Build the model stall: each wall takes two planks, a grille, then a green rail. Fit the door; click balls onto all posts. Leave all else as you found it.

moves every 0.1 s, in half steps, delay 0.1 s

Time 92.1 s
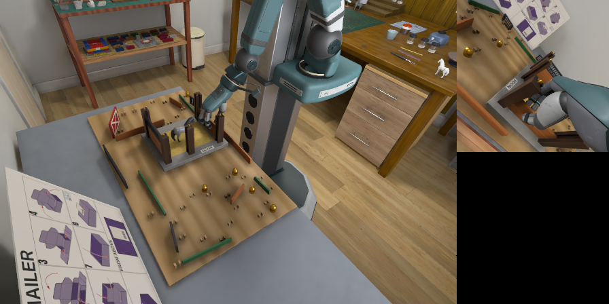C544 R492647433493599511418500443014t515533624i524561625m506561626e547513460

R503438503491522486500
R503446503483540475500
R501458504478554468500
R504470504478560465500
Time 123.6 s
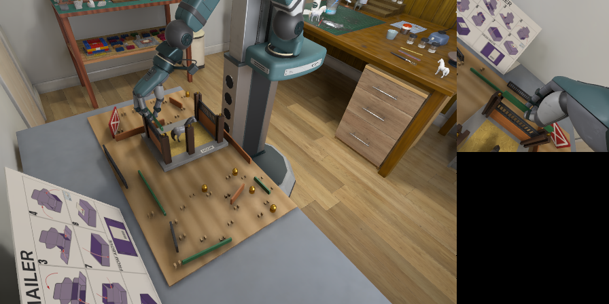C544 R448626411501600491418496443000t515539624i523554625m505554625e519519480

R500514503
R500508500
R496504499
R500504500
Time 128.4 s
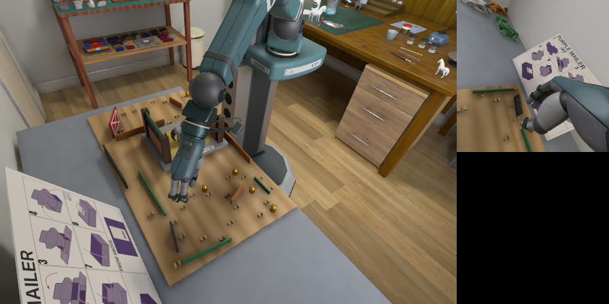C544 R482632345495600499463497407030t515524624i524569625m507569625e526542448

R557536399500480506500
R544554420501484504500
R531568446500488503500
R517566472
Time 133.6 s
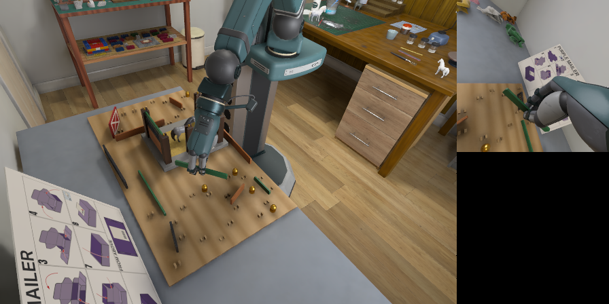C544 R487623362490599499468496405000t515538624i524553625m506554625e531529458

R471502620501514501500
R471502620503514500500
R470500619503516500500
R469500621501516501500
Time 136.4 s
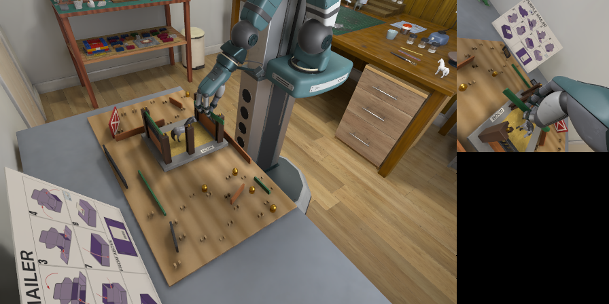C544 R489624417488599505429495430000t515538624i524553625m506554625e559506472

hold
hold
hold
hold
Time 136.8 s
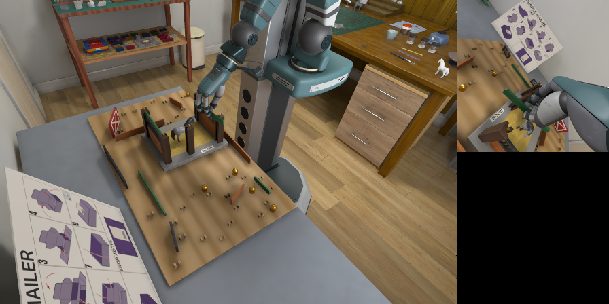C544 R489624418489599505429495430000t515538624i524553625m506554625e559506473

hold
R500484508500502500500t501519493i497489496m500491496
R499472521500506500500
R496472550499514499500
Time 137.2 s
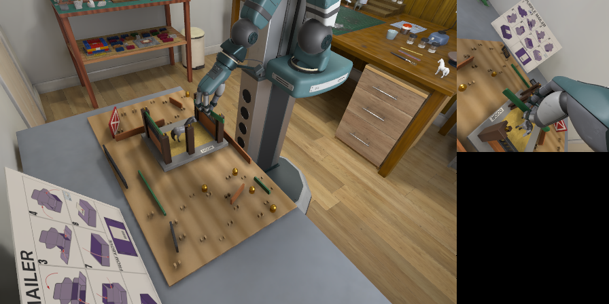C544 R489622419489599505428495431000t515538624i524553625m506554625e560506473

R494484575499520499500
R491498584499524499500
R492508576499522499500
R495522551500514500500
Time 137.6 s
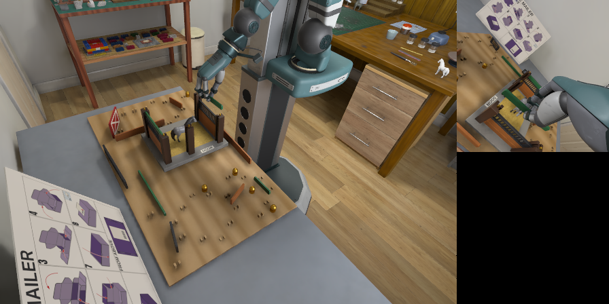C544 R488620433490599504419495442000t515538624i524553625m507554625e566504479

R496530527500506500500
R496522510
hold
R500502503
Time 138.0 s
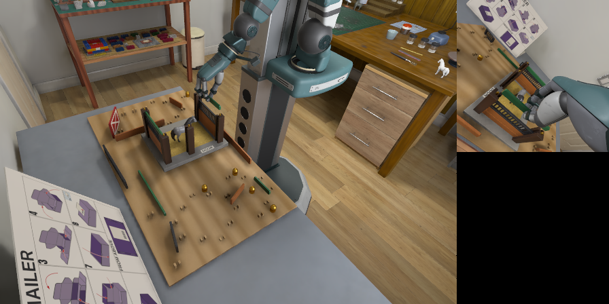C544 R487624438491599505416495446000t515538624i524553625m507554625e564504479

R501500501500500500500
R500502500
R499510499497504497500
R500520497494508497500
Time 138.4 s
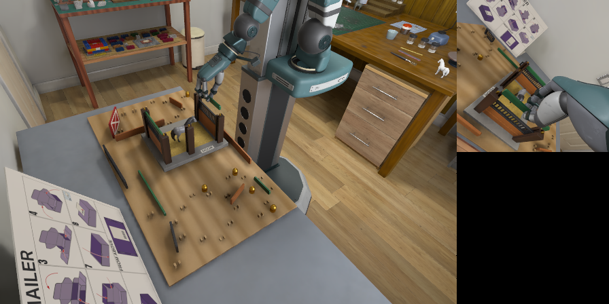C544 R488624438491599505416495446000t515538624i524553625m507554625e564504479

R501518499
R500512500
R499506499
R497504497
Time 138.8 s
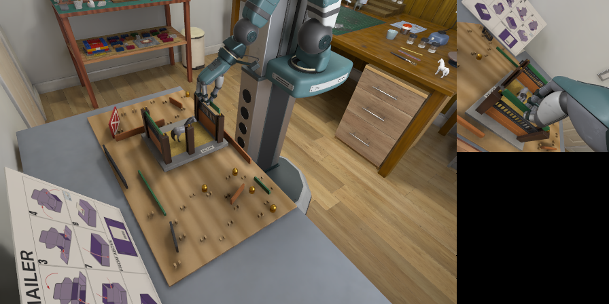C544 R488628438492600502414494449000t515538624i524553625m507554625e561505477

R500504500
R504504504
R504504507
R497506506
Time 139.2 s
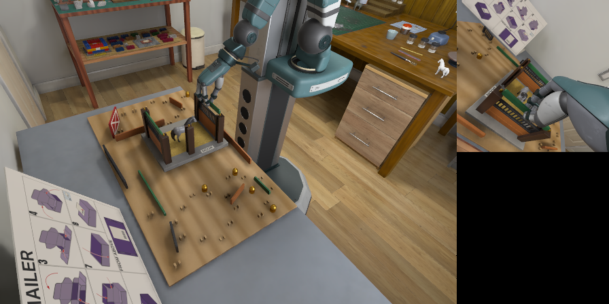C544 R488629438492600503414494449000t515538624i524552625m507554625e560505477

R493506501
R493506499500500500500
R497506497
R501506499
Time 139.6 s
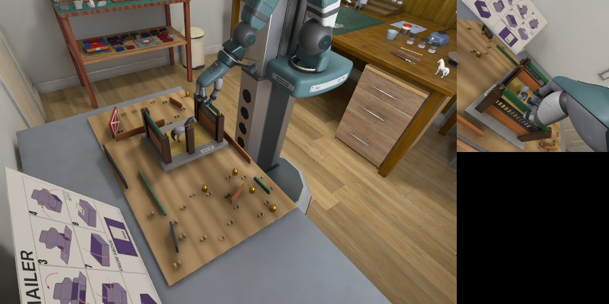C544 R487630438492600503414494449000t515538624i524552625m507554625e558506476

R503504500
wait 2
Rt502519492i497491496
hold
R501506499
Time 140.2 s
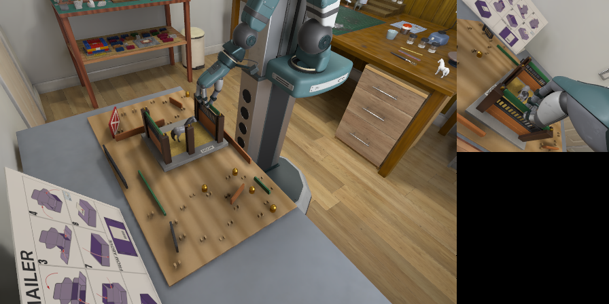C544 R487631438492600503414494449000t515538624i523552625m507554625e558506476

R501510499
R500512500
R500510500t502514495i499493497m499493497
R501506501t501505499i500497499m500498499
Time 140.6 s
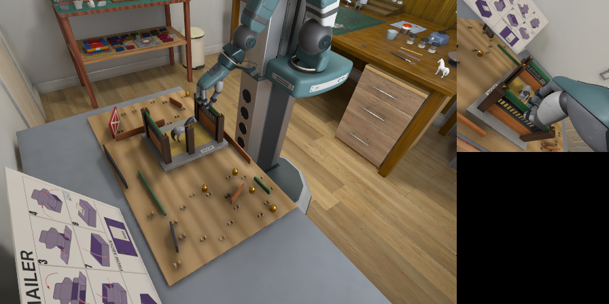C544 R487633438492600503414494449000t515538624i522553625m507554625e556506475

Rt500499500i500501500m500501500
Rt500497500i500503500m500503500
Rt500495500i499505500m500505500
Rt500494500i500508500m500507500
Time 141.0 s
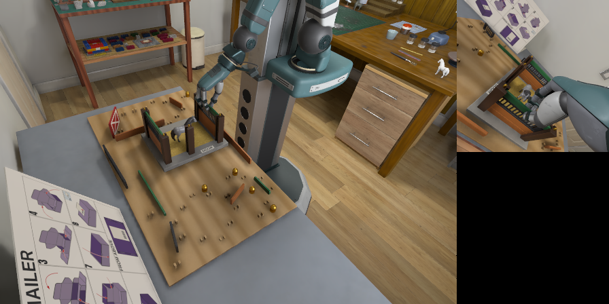C544 R488633438492600503414494449004t515536624i523555626m507556625e555506475

Rt500497500i501506500m499505500
Rt500499500i501503500m499502500
Rt500501500
hold
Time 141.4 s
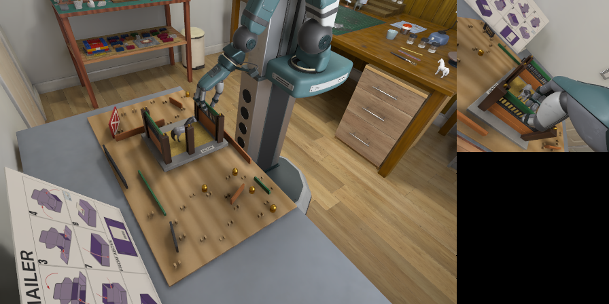C544 R488633438492600503414494449015t515532624i523561625m506561625e555506475

hold
R501474499
R504450496500500497500m500501500
R522438480504496484500
R542444460508492472500
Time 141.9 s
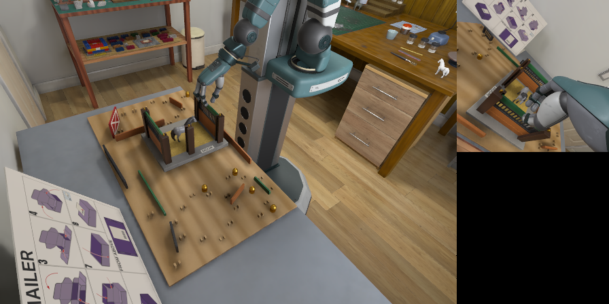C544 R489627438494600503414496449014t515532624i523561625m506562625e560505477

R563466439515490459500
R580490424521488450500
R588512419526486450500
R583528421528488457500
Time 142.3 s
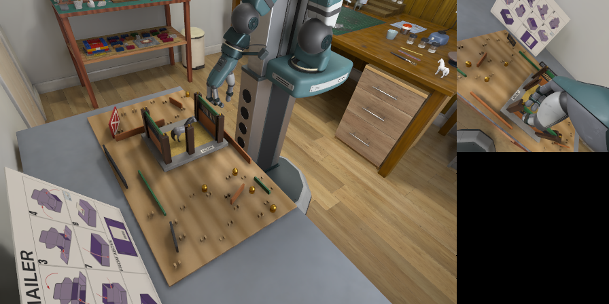C544 R505621424526595518424531443015t515532624i523561625m506562625e564505475

R559554446521492470500
R532576470511496486500
R514590489
R507590496501500499500
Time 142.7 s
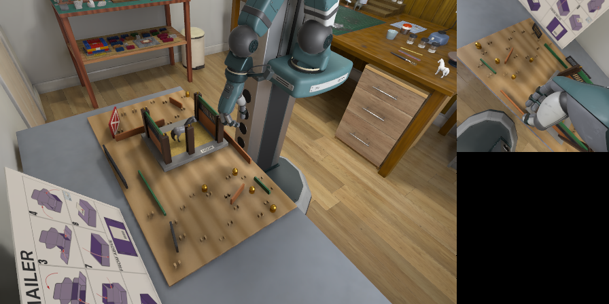C544 R513635417538588528431547444015t515532624i523561625m506562625e553509463

R503578497
R501560499
R500532500
hold
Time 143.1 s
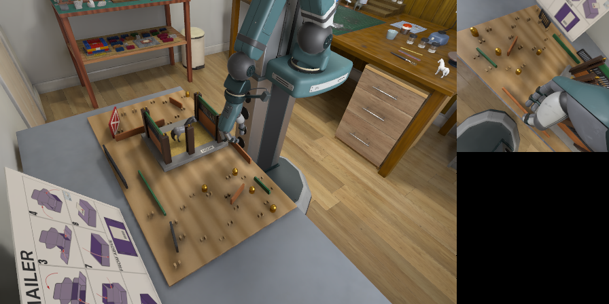C544 R514648417538588529432548445015t515532624i523561625m506562625e546514455

R500500500
hold
R500504500
R500516500
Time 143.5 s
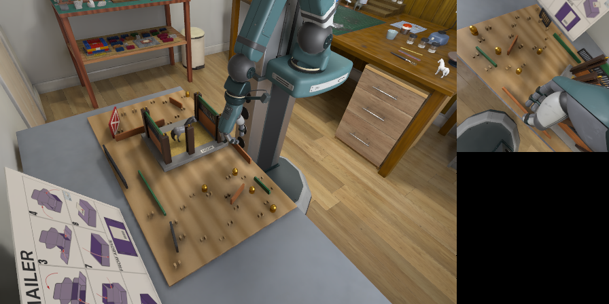C544 R514648417538588528431547445015t515532624i523561625m506562625e546515455

R500532500499502501500
R500540500
R499538501
R500532503
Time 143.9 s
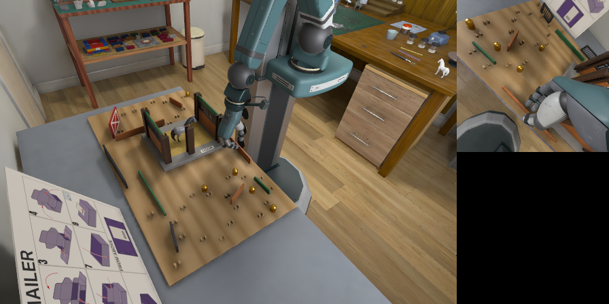C544 R514655417538588527431547445015t515532624i523561625m506562625e542518451

R501526501
R500516500
hold
hold
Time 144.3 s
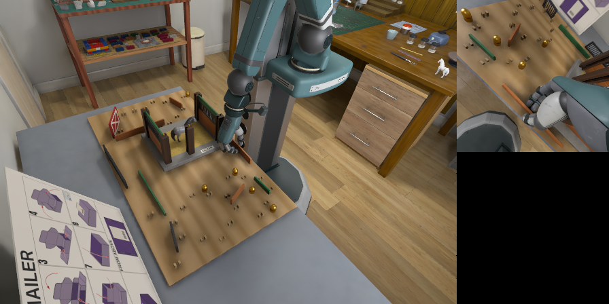C544 R514659417538588527431547445015t515532624i523561625m506562625e540520449

Rt500504500i500495500m500495500
hold
Rt500504500i500495500m500495500
Rt500504500i500494500m500495500
Rt500504500i500494500m500495500
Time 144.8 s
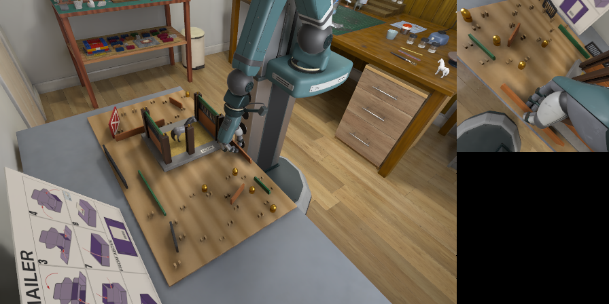C544 R514659417538589527431547445007t515536624i523557626m506558625e540520449

Rt500502500m500495500
Rt500503499i500497499m500499499
Rt501509497i499496498m500497498
Rt502515495i498494497m500495497
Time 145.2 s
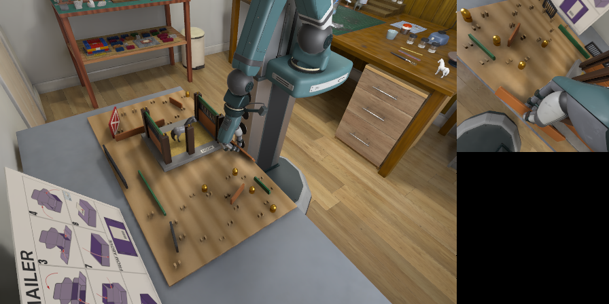C544 R514659417538589527431547445003t515536625i524553626m506554626e540520449

Rt502515495i498493497m499494497
Rt502515495i498492497m499493497
hold
hold
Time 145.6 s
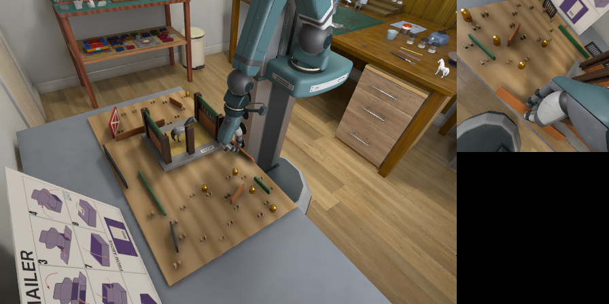C544 R513659417538589527431547445001t515538624i524553626m506554625e540520449

R503474497500502500500t503519492i498489496m499491495
R508448491t503521492
R532446464497498500500m499490495
R556460434493494501500
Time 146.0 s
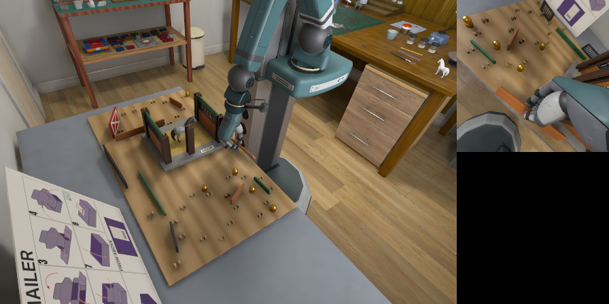C544 R514654416538589527430546445000t515538624i525553626m506554625e543517452

R573474412492490503500
R578482403490488502500
R561486395484490504500
R531488388480492506500
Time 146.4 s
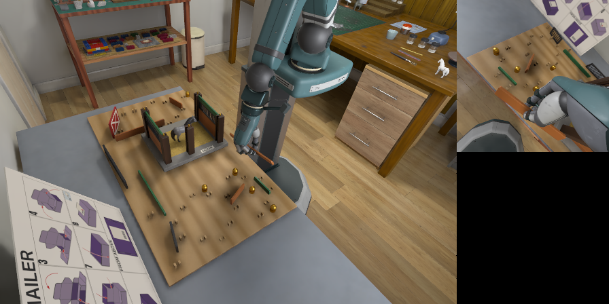C544 R527647400535591524434542438000t515538624i525553626m505554625e552515449

R479490396477494512500
R434496410476494516500
R406500422476494521500
R397500427478494523500i496489495
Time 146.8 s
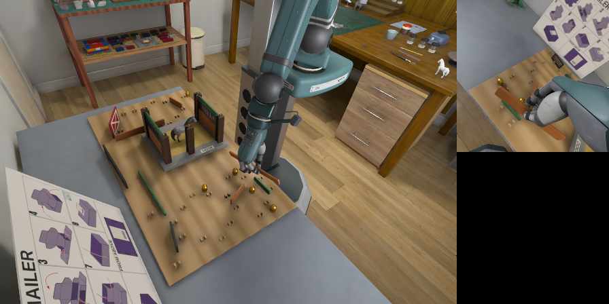C544 R524645379527596512434527430000t515538624i525553626m505554625e552518443

R395500430478494526500
R393502435478494526500
R396510437480494526500
R406518444485494524500
